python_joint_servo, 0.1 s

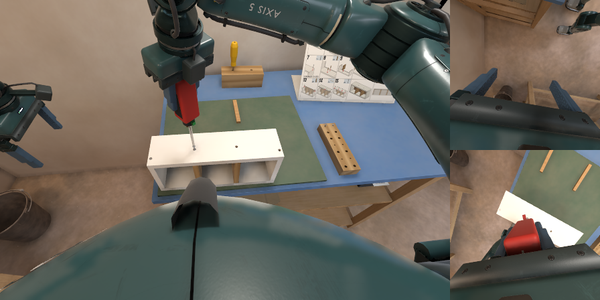R joints 89 11 -76 94 -97 95 -137, 440 45 1132, 15 13 -98, 64 -77 -1, 42. L joints 83 70 -90 94 -92 83 -66, 455 402 1009, 1 -1 -100, -100 2 -1, 110. Torso joints 488. Base. Head -6 54. Camera 100 -8 1406, 59 -6 -81, -10 -99 0
right.servo_j([1.560, 0.191, -1.330, 1.648, -1.695, 1.661, -2.397])
right.gripper.move(0.042)
left.servo_j([1.451, 1.215, -1.563, 1.648, -1.612, 1.457, -1.153])
left.gripper.move(0.110)
torso.move(0.488)
base.move(0.000, 0.000, 0.000)
head.move(-0.102, 0.942)

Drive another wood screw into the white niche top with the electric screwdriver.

right.servo_j([1.541, 0.193, -1.349, 1.647, -1.713, 1.645, -2.394])
right.gripper.move(0.032)
left.servo_j([1.452, 1.210, -1.563, 1.639, -1.610, 1.460, -1.156])
torso.move(0.487)
head.move(-0.101, 0.941)
